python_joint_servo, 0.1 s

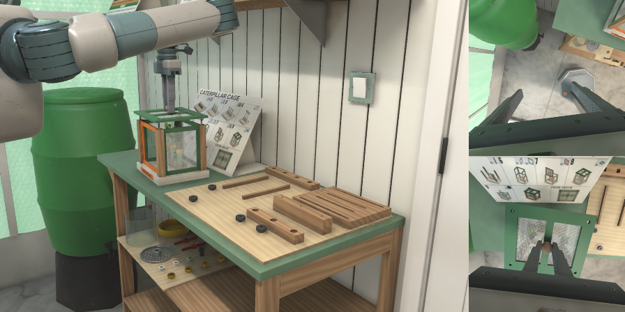R joints 103 25 -101 95 -78 84 -82, 618 -86 235, 0 0 -100, -48 -88 0, 27. L joints 110 79 -83 128 -69 108 -127, 397 420 338, 0 0 -100, 0 -100 0, 128. Torso joints 783. Base. Camera -484 -1012 456, 83 50 -26, 52 -86 0
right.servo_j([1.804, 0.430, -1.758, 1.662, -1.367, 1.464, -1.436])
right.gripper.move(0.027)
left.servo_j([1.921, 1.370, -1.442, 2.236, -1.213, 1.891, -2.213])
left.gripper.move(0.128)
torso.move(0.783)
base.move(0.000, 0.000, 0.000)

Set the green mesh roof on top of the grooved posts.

right.servo_j([1.801, 0.429, -1.772, 1.665, -1.371, 1.448, -1.434])
right.gripper.move(0.000)
